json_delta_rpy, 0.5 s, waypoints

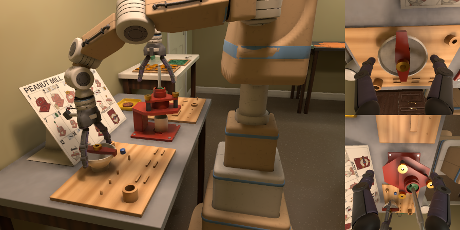R 392 -42 216, 0 0 -100, -100 3 0, 126, tips 0 -74 146, 0 73 147. L 476 326 73, -11 0 -99, -1 -100 0, 126, tips 0 72 146, 0 -72 147. Base. Camera 64 969 478, 23 -90 -37, -97 -24 -2

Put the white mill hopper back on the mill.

{"right": {"position": {"x": 1.7, "y": -8.0, "z": -4.1}, "rotation": {"roll": 0.4, "pitch": -0.5, "yaw": 1.0}, "grip": 0.85, "thumb": {"thumb_x": 0.0, "thumb_y": 11.5, "thumb_z": 0.0}, "index": {"index_x": 0.0, "index_y": -12.6, "index_z": 0.1}}, "left": {"position": {"x": 0.3, "y": -0.4, "z": 0.4}, "rotation": {"roll": 0.1, "pitch": 0.0, "yaw": 0.0}, "grip": 0.93, "thumb": {"thumb_x": 0.0, "thumb_y": -6.0, "thumb_z": 0.0}, "index": {"index_x": 0.0, "index_y": 5.0, "index_z": 0.0}}, "base": {"forward": 0.0, "left": 0.2, "turn_left": 0.0}}
